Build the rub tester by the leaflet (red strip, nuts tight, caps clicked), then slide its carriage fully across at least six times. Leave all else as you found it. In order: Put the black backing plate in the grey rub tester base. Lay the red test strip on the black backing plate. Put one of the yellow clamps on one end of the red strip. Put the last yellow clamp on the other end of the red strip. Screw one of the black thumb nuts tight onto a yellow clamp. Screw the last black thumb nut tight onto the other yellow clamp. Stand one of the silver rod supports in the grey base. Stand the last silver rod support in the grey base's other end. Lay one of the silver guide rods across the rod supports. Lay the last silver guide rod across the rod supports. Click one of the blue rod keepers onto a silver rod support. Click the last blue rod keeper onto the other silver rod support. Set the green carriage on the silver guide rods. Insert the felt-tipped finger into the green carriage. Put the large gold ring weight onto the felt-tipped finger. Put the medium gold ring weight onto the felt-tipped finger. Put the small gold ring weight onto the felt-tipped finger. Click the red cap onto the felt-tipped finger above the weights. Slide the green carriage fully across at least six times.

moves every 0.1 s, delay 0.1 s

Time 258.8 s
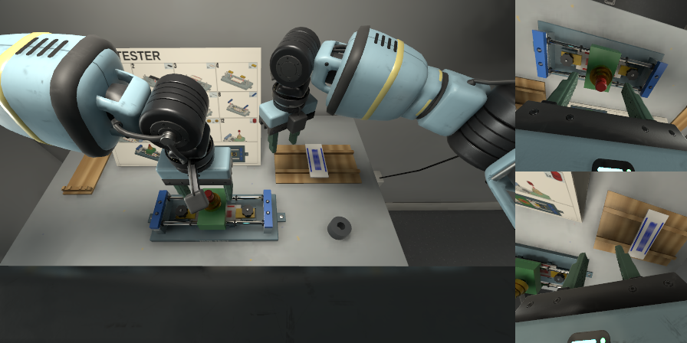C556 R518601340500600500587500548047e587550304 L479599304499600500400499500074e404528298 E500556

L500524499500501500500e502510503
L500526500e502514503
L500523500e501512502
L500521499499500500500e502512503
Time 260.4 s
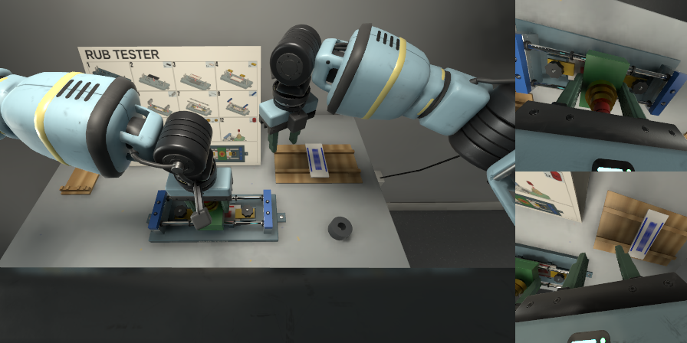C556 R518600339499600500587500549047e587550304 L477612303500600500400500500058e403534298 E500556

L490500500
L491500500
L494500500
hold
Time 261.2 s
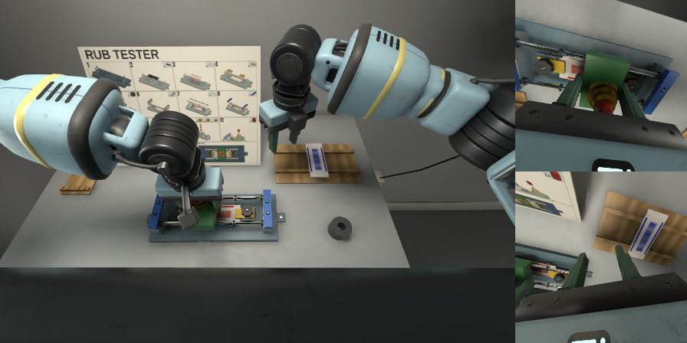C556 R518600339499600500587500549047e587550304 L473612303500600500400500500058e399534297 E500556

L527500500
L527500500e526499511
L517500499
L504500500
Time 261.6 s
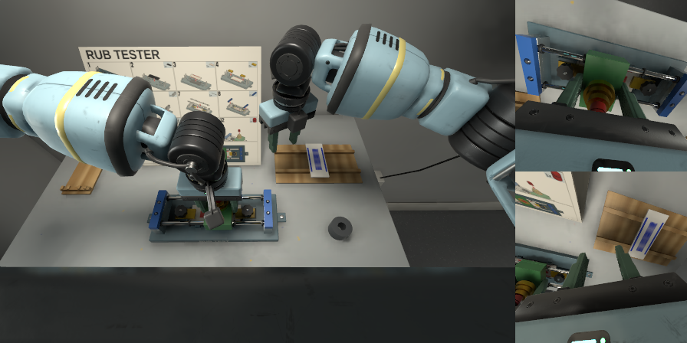C556 R518600340499600500587500549047e587550304 L484613303499600500400499500058e410535302 E500556

L491500500
L480500500
L474500500
L474500499
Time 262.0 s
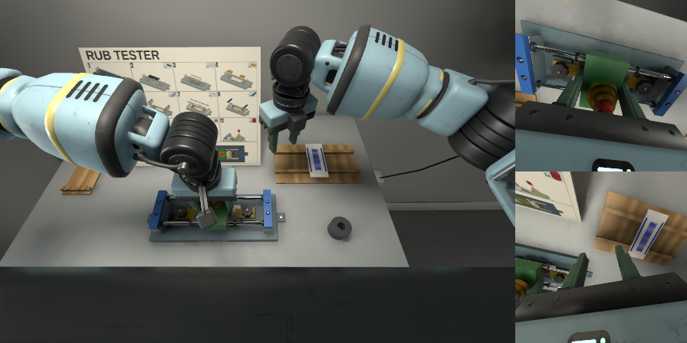C556 R518600340499600500587500549047e587550304 L477612304500600500400500500058e403535299 E500556

L484500499
L496500500
L509500500
L519500500
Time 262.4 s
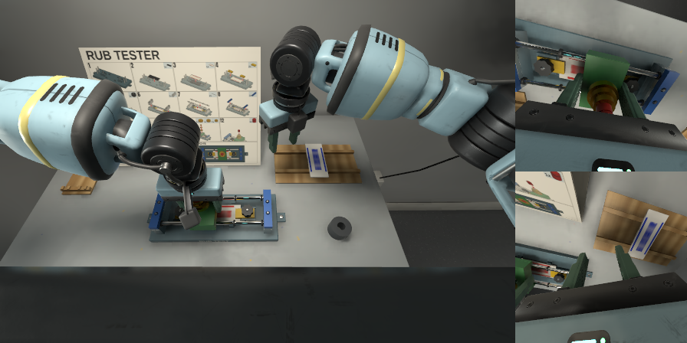C556 R518600340499600500587500549047e587550304 L475613303500600500400500500058e401535298 E500556

L526500500e526498513
L525500500
L516500500
L504500500
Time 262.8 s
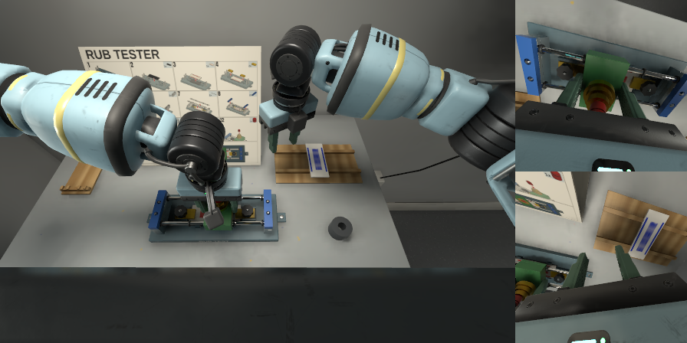C556 R518600339500600500587500548047e587550304 L483612303500600500400500500058e409534301 E500556

L491500500
L480500500
L474500500
L474500500
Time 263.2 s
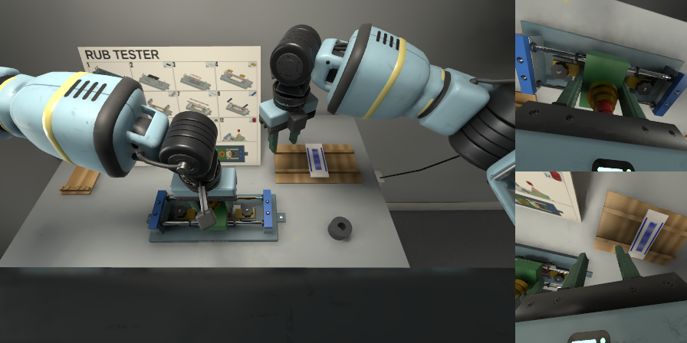C556 R518600339499600500587500548047e587550304 L478612303500600500400500501058e406534300 E500556

L484500500
L496500500
L509500500
L519500500
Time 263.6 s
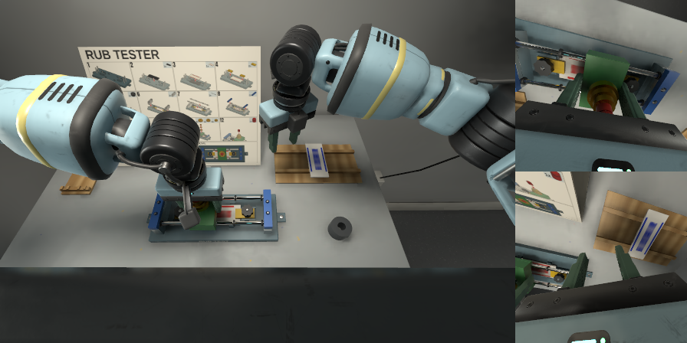C556 R518600339499600500587500549047e587550304 L474612303500600500400500500058e400534297 E500556

L526500500e525498512
L526500500
L517500500
L504500500
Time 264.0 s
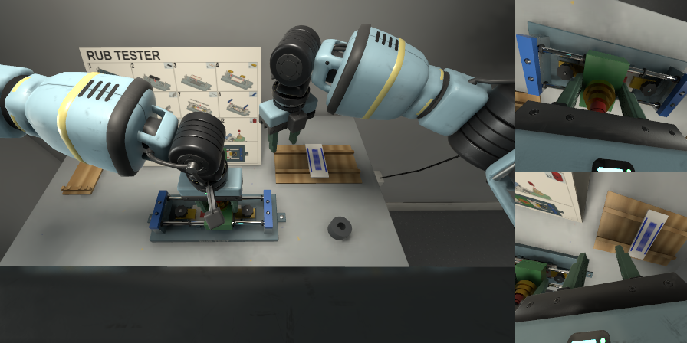C556 R518600340500600500587500549047e587550304 L484613304499600500400499500058e410535302 E500556

L491500500
L480500499
L474500499
L474500500
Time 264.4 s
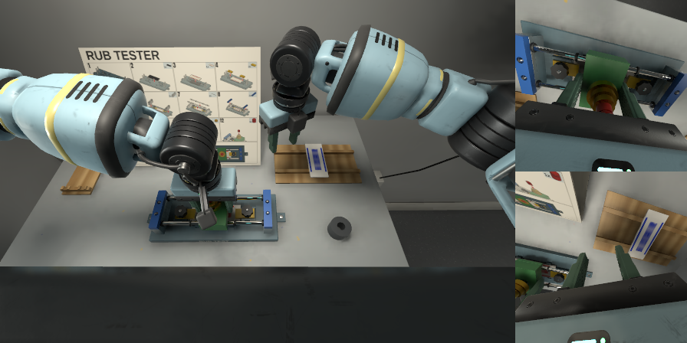C556 R518600340499600500587500549047e587550304 L477613303500600500400500500058e403535299 E500556

L484500500
L496500500
L509500500
L519500500e519498510
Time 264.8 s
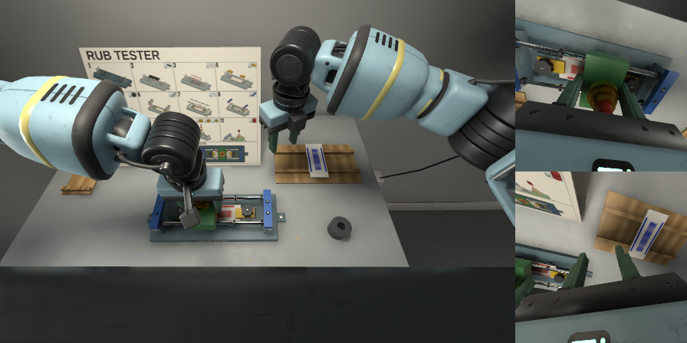C556 R518600340499600500587500549047e587550304 L474613303500600500400500500058e400535297 E500556

L526500500e526498513
L526500500
L517500500
hold
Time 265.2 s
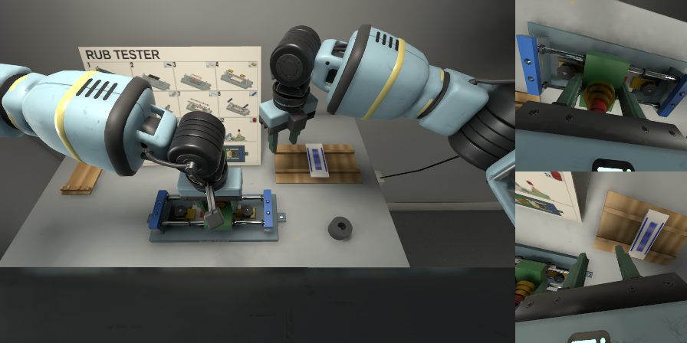C556 R518600339499600500587500548047e587550304 L484612303499600500400499500058e410534302 E500556

hold
hold
hold
L501500500
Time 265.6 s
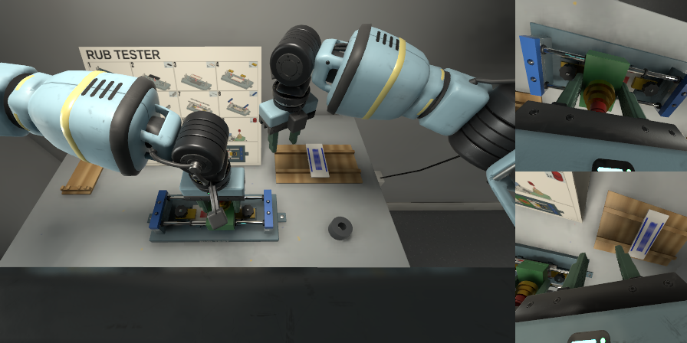C556 R518600339500600500587500549047e587550304 L484612303499600500400499500058e410534302 E500556

L500500500500500500516
hold
hold
hold
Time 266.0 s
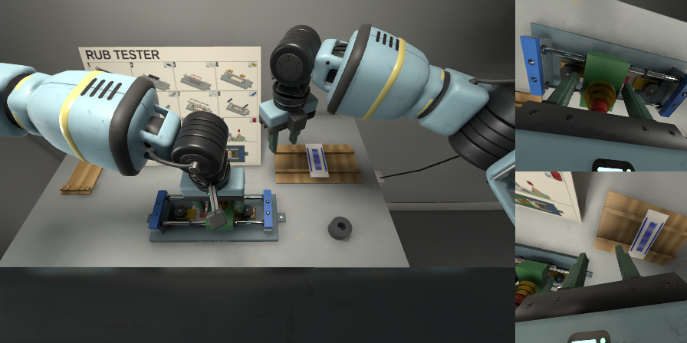C556 R518600339499600500587500549047e587550304 L484612303499600500400499500074e410534302 E500556

L499498500
L499489500
L500477500
L500466500
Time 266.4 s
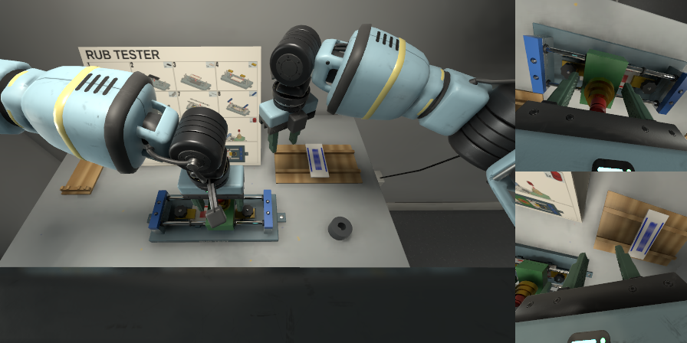C556 R518600339500600500587500549047e587550304 L484609303499600500400499500074e410533301 E500556

L499458499
L495457500e492474492
L489461500
L473474500
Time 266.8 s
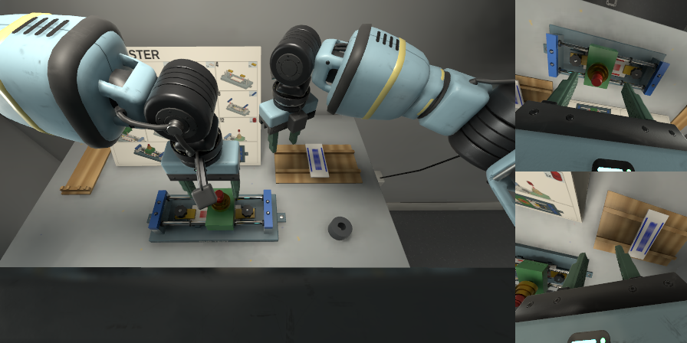C556 R518600339499600500587500549047e587550304 L481590303499600500400499500074e405522298 E500556

L457487500
L447495500
L445497499e452503464
L445497499
